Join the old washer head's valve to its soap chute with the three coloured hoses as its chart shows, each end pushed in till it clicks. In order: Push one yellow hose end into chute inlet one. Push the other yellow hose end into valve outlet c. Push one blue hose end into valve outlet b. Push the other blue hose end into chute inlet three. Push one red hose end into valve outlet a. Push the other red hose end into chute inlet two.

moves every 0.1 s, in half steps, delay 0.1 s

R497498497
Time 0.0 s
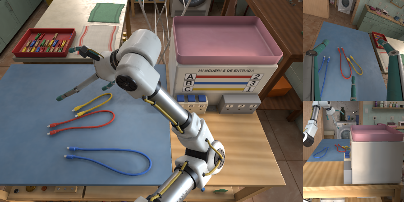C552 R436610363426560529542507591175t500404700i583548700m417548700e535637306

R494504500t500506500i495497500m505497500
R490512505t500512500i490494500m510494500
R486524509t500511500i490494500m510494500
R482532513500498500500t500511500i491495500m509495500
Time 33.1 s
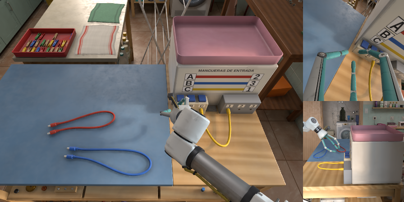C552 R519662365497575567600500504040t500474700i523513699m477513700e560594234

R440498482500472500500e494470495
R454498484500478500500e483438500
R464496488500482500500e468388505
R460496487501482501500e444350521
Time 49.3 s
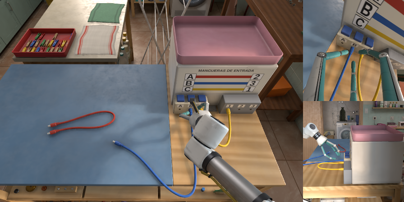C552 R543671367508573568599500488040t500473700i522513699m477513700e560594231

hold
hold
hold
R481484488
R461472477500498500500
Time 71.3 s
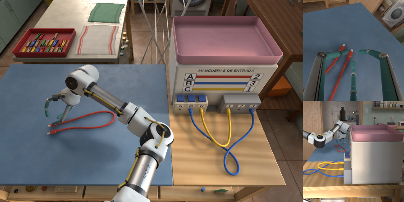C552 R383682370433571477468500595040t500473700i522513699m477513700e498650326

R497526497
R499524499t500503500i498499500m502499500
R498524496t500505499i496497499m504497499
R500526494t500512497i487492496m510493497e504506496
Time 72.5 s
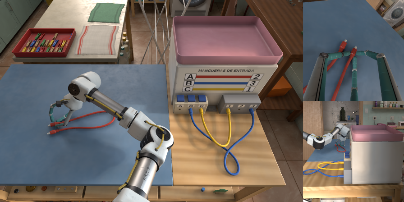C552 R383689370433571478468499595012t500483698i512507698m497507695e499653324

Rt500509498i491494497m504493499
Rt500510497i490493496m505492498
Rt500511497i489492496m506492497
Rt500512496i488491495m507491496
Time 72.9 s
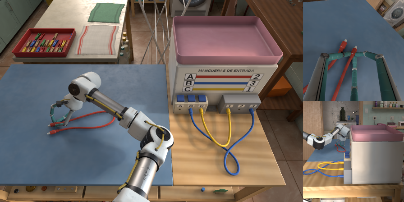C552 R383689369433570478468499595009t500485698i509507697m499505696e499653324

Rt500513496i487490494m509490495
Rt500515495i483489493m511489494
Rt500516495i482488492m512488494
Rt500517494i481487491m513488493
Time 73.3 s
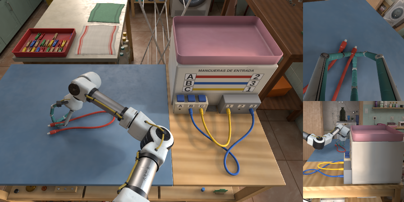C552 R383689369433570478468500595008t500485698i509507697m499505696e499653324

Rt500518494i480487491m514487492
Rt500519493i479486490m515486491
Rt500520493i478485489m517485491
Rt500521492i477484488m518485490
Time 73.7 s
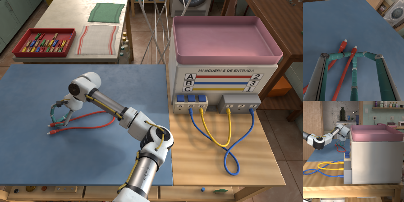C552 R383689369433570477468500595007t500485698i508507697m500505696e499653324

Rt500522492i476484488m519484489
Rt500523491i474483487m520483488
Rt500524491i473482486m521483487
Rt500525490i472481485m522482486e491516495
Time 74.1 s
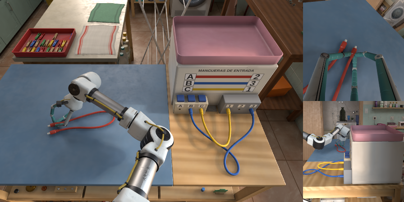C552 R383689369433570477468500595007t500486698i508507697m500505696e499653324

Rt500526490i471481484m524481486e484530491
Rt500527489i470480483m525481485e478540488
R504488496t500528489i469479482m526480484e483536489
R515468495t500529488i467479481m527479483e496518493
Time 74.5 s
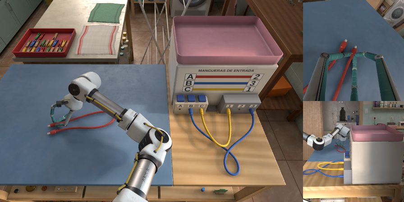C552 R383689369433570477468500595007t500486698i507507697m500505695e497656323

R532440495500506500500t500530488e521498492
R551418493500514500500t500525490i472482485m522482487
R573412487500524500500t500524491i473482486m521483488
R593414483500532500500m521483487
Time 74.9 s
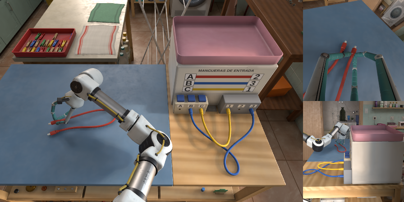C552 R387682369432570479471500596006t500486698i507507697m500505695e499658322

R610428480500540500500
R618442477500542500500
R622460472500544500500
R622474472500546500500
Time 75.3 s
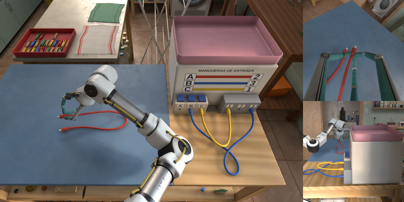C552 R405669367429570495492499600007t500486698i508506697m500505696e518654313

R621486471499546501500
R617494473499546501500
R611498473500546500500
R608498473499546499500
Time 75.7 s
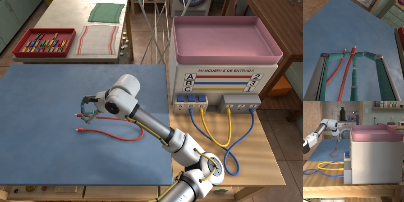C552 R426666364430570514519500598007t500486698i508506697m500505696e538650296

R605498473499546499500
R607498474500548500500
R604498474500548500500
R601498474500546500500
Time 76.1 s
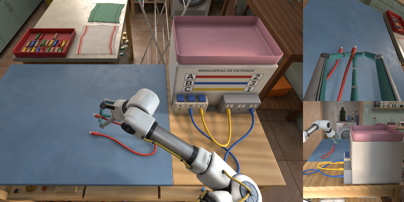C552 R445666362437570533546500589007t500486698i508506697m500505696e554638275

R577496479500536500500
R549496486500524500500
R527496492500514500500
R540496504503518500500e493398466
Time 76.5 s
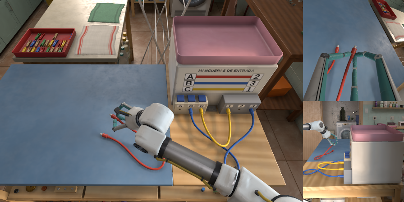C552 R461666359446570547566500575007t500486698i508506697m500505696e561608257

R547494509504520498500e474330472
R523496497501510499500e438272505
R491500486497500500500e430300528
R481504482e446376526
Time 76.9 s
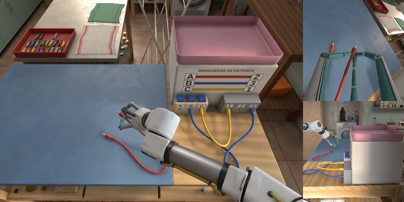C552 R469665361451569553573498569007t500486698i508506697m500505696e558587254

R495502487497500500500t500525490i472482485m522482486e472442506
R512498490500506500500t500525491i473482486m521482487e488472492
R515498492500508500500e494484489
R517500494500508500500e498492487
